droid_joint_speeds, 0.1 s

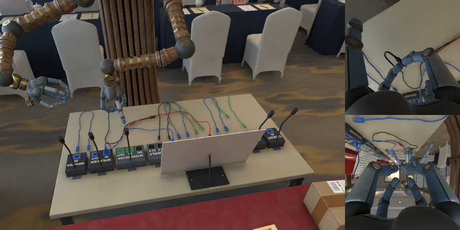R joints 89 71 -104 95 132 -75 -140, 535 -378 223, 0 88 -48, -71 34 62, 37, tips 0 -29 179, 29 0 179, 0 28 179, -29 0 179. L joints 9 66 -103 101 63 -83 28, 485 -143 65, 1 0 -100, -36 93 0, 4, tips 0 12 161, 126 0 172, -1 -12 161, -130 0 169. Torso joints 385. Base. Camera 1773 -47 965, -79 15 -60, 19 98 0

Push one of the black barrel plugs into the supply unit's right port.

[0.00, -0.01, -0.01, -0.01, -0.01, 0.00, -0.01, 0.81, 0.000, 0.000, 0.000, 0.000, 0.000, 0.000, 0.000, 0.000, 0.000, 0.000, 0.000, 0.000, 0.03, 0.26, -0.16, 0.44, -0.33, -0.26, 0.45, 1.00, 0.000, 0.000, 0.000, 0.000, 0.000, 0.000, 0.000, 0.000, 0.000, 0.019, 0.000, 0.014, 0.006, 0.000, 0.000, 0.00]
